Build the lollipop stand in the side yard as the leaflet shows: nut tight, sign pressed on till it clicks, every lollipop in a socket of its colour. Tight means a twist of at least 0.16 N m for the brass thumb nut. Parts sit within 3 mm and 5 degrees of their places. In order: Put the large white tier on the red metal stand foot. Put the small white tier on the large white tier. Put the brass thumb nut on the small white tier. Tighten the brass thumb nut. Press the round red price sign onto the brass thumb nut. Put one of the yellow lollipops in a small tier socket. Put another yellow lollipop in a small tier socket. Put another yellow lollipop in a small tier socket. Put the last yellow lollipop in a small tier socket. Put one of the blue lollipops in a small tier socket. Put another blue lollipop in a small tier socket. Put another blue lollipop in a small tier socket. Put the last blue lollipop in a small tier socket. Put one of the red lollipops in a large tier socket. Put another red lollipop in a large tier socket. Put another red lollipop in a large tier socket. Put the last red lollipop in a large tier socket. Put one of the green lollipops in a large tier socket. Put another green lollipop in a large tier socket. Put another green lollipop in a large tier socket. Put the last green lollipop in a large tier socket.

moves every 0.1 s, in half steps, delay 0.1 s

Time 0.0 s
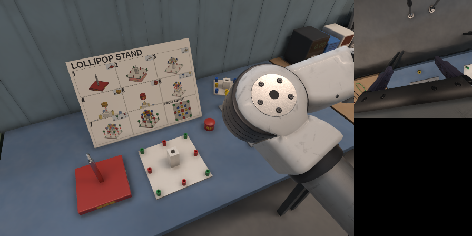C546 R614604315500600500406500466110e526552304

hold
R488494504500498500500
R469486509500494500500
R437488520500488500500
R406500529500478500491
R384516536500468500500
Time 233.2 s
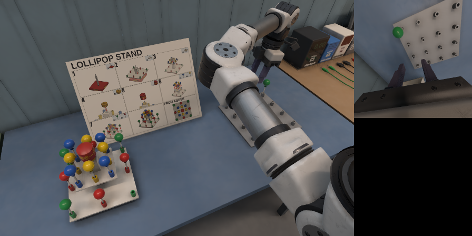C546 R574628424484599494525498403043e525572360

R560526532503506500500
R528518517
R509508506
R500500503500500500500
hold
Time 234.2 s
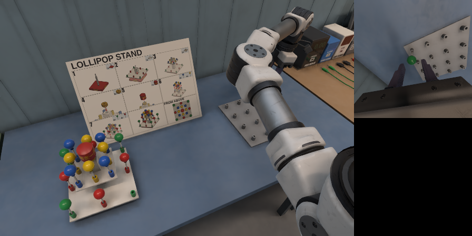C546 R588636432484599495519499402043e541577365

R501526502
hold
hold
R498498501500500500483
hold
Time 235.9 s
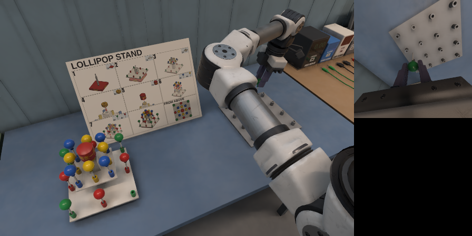C546 R572632418483599498514500401026e522572358

R395488409497514500500
R395490409497514500500
R395490409497516500500
R397490408497518500500
R395490409498520501500
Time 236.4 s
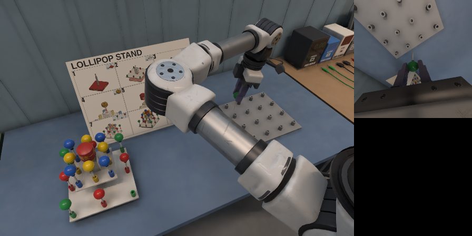C546 R546628394483599500501500400026e493569337

R394492407498520501500
R394492407497520500500e429504368
R394492407497518500500e438510359
R395492409497518500500e450512355
R395494409500520500500e463514349
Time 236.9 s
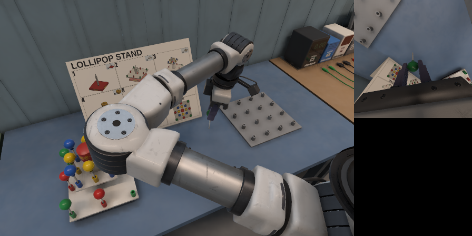C546 R523626373484599502486500401026e474569304

R395496409500520500500e477518347
R395496409498518501500e489520347
R395496409498516501500
R395496409498516501500
R397500408498514501500
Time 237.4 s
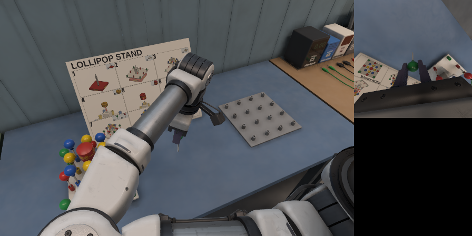C546 R497625349484599505470500405026e470574265

R397504408500512500500
R397508410500510500500
R403514415500510500500e543530402
R426522433e535528431
R450528455498504501500e523526460
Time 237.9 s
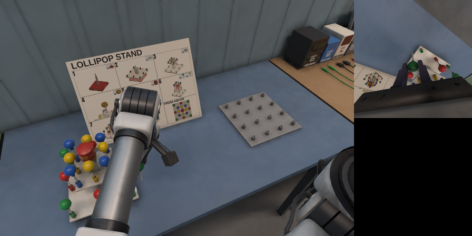C546 R470627324485599507459501409026e479580233

R476520478
hold
hold
hold
R500500500
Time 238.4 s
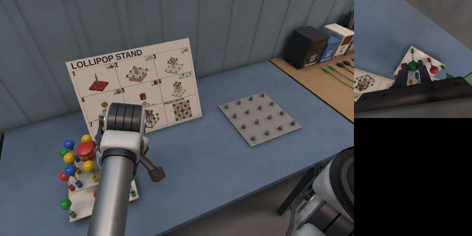C546 R466630320484599507458500409026e483584228

hold
R500506500501500502500
R500512503
R498520501
R500524500
R502524499
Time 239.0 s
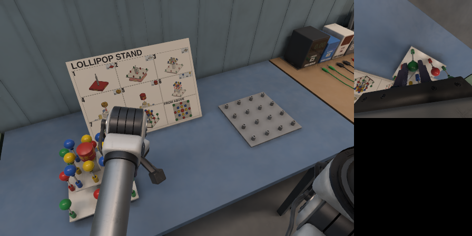C546 R465633320484598507458500409026e483585228

R500518500
R500512500
hold
R500500500
hold
R500500500500500500514
R500500500500500500509
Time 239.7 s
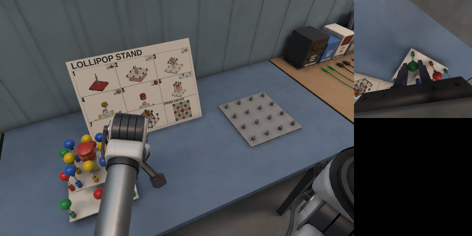C546 R466636320484598507458500409026e483587227

hold
hold
hold
hold
hold
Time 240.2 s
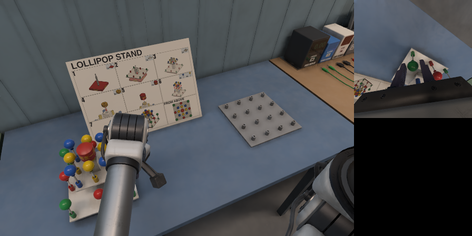C546 R466636320484598507458500409035e483587227

hold
R500480500
R504456499502500499504
R518428491500500497500
R537412482498500494527
R547398476496500491500
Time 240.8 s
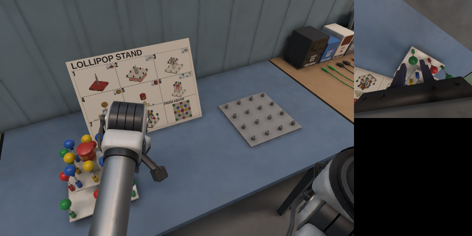C546 R468626319485599508458501409035e483583227

R553392474493500488540e518416491
R555390473493500485540e524408492
R555390473493500485540e533404490
R553394474495500486533e540408490
R550402477494500489500e536424495
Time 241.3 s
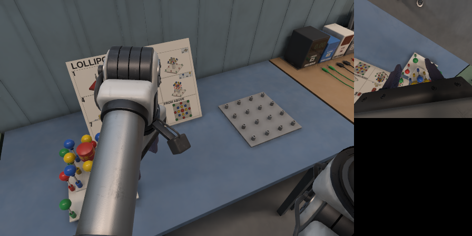C546 R480602313494600503458501409061e489563224

R541424481496500491500e523454497
R530450487
R515476493
hold
R500500500
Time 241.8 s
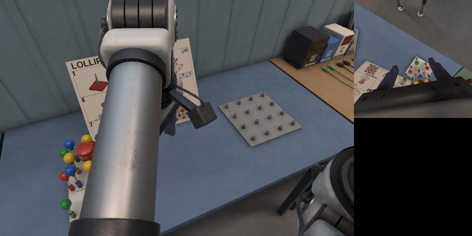C546 R489585309500600501458501409079e494552223

hold
hold
hold
hold
hold
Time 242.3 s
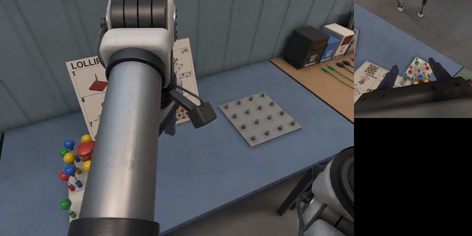C546 R489585309500600501458501409079e494552223

hold
hold
hold
hold
hold
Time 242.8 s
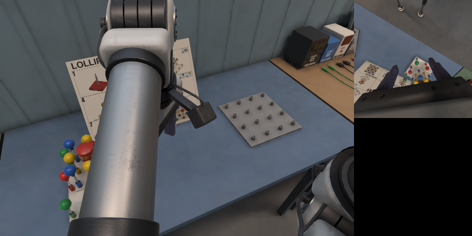C546 R489585309500600501458501409079e494552223

done
